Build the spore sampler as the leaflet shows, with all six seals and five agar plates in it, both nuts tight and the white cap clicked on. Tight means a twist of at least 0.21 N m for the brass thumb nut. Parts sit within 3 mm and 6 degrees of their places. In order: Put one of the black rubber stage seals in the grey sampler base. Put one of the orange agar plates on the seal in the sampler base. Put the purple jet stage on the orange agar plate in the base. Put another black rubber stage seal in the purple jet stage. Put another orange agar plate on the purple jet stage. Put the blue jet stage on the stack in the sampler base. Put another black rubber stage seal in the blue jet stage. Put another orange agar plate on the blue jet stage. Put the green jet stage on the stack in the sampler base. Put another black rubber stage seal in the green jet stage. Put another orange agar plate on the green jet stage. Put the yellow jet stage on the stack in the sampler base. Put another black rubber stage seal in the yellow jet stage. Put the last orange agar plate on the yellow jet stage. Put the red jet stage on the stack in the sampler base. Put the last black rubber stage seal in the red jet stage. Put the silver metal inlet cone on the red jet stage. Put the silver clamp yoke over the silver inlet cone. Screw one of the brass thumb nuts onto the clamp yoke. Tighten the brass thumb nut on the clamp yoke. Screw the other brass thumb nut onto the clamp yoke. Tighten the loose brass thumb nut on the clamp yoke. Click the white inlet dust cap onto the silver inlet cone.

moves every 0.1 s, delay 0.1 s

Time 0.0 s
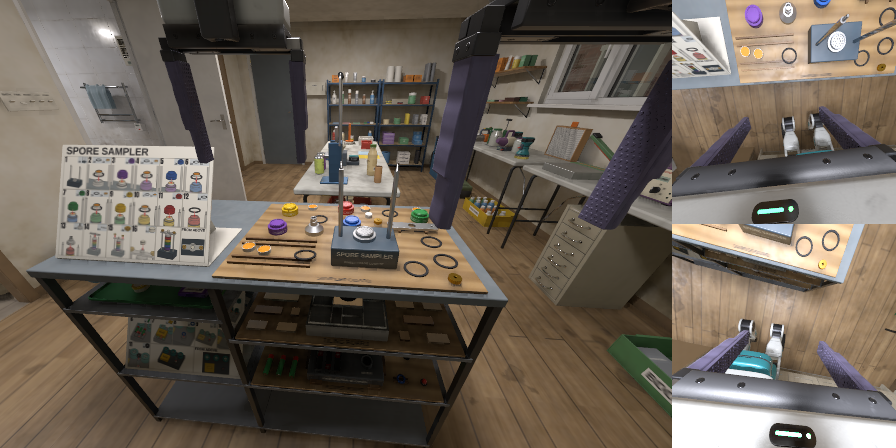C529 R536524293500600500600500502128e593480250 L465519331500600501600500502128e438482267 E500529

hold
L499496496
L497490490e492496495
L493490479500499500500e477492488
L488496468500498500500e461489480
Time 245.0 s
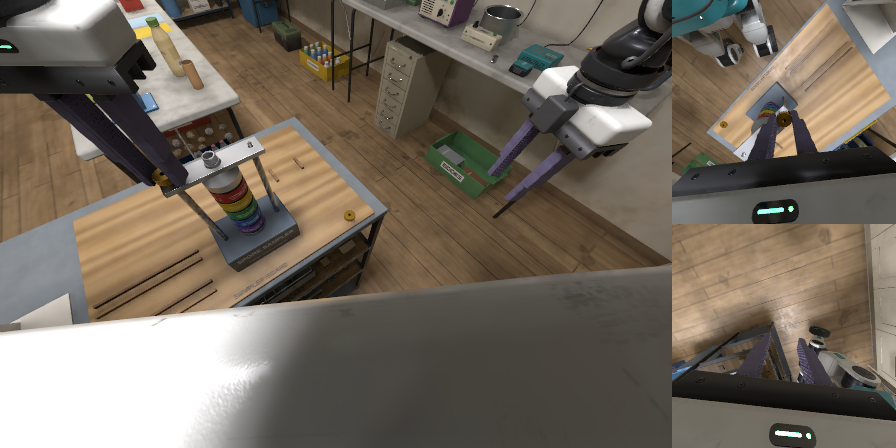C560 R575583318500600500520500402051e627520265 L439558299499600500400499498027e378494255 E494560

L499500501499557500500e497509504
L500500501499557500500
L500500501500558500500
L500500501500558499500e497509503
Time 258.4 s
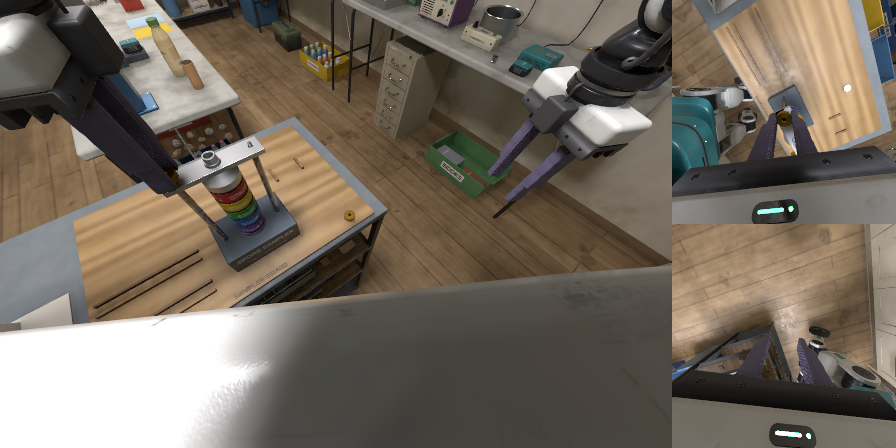C560 R575583318500600500520500402051e627520265 L439557299500600500480500598027e376501258 E494560

L499501501500533500500
hold
L501500500500503500500
hold
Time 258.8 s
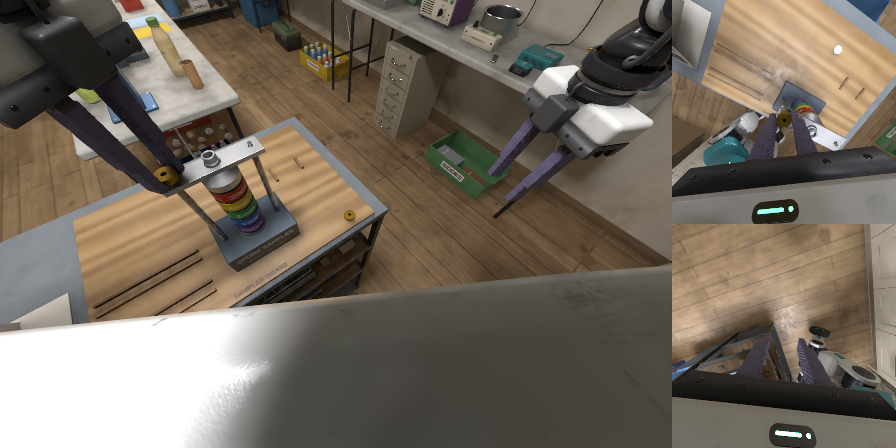C560 R575582318500600500520500402051e627520265 L439557299500600500528500596027e376503259 E494560

hold
L500500500500523500500
L500500500500541500500
L500500500500529500490
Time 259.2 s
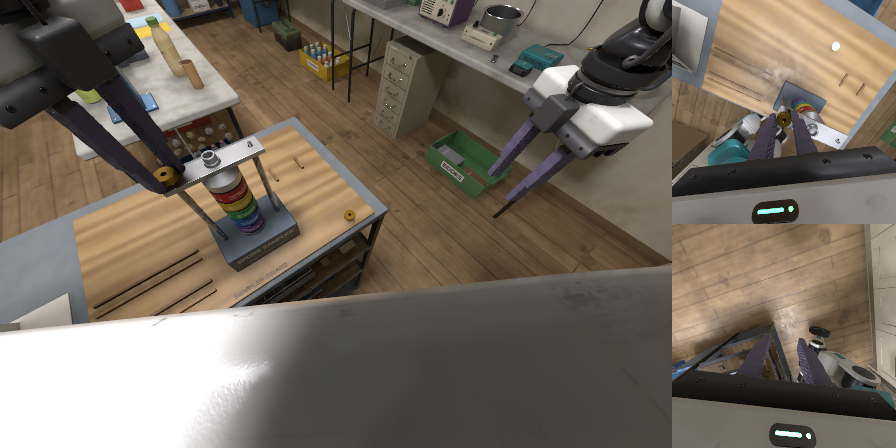C560 R575582318500600500520500402051e627520265 L439557299500600500542500591027e376504260 E494560

L500500500500510500490
L500500500500502500490
hold
hold
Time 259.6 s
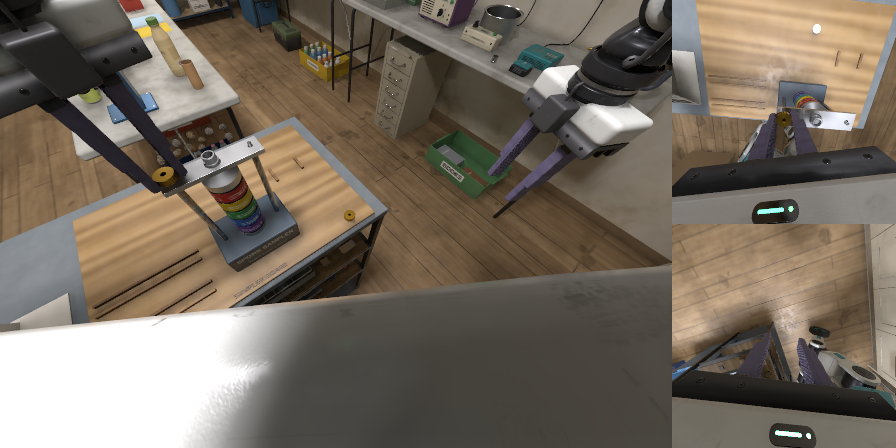C560 R575582318500600500520500402051e627520265 L439557299500600500564500577027e376505260 E494560

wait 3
L500500500500522500500e500501501
L500500500500544500500
L500500500500551500500
L500500500500552500500e500505503
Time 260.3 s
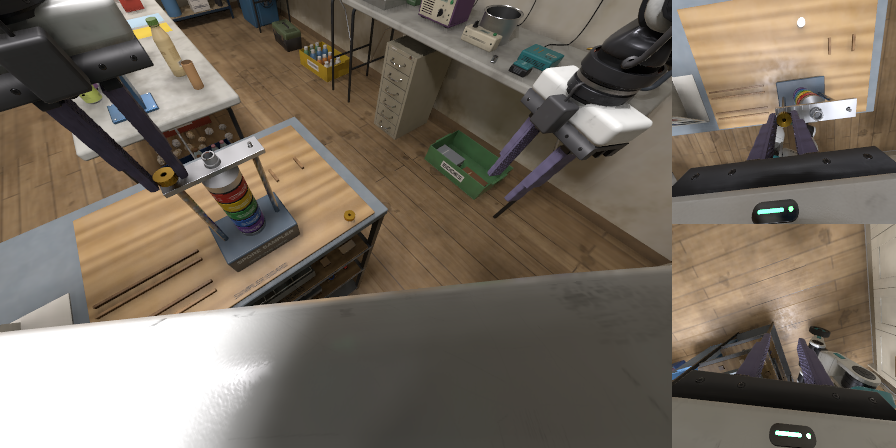C560 R575583318500600500520500402051e627520265 L439558299501600500585499553028e376506261 E494560

L500501500500552501500
L500500500500552501500
L500500500500552500500
L499500500500548500513e499505501
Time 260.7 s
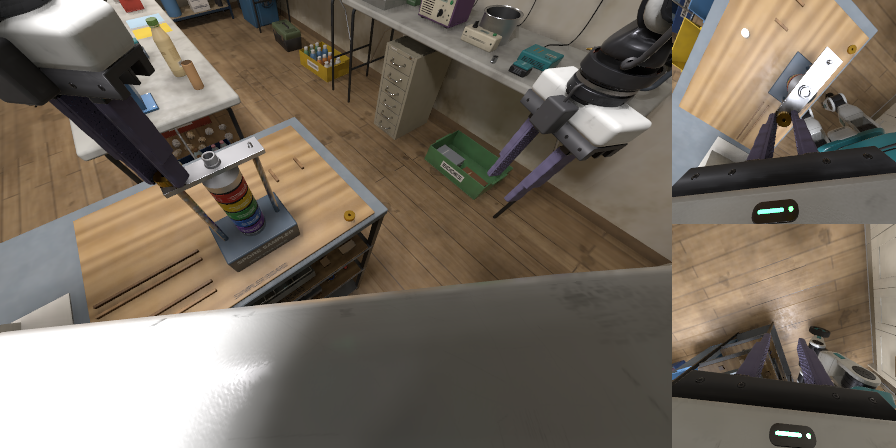C560 R575583318500600500520500402051e627520265 L439558299500600500599500487028e376510263 E494560

L499501500500530500500
L499500500500511500500
hold
L500500500
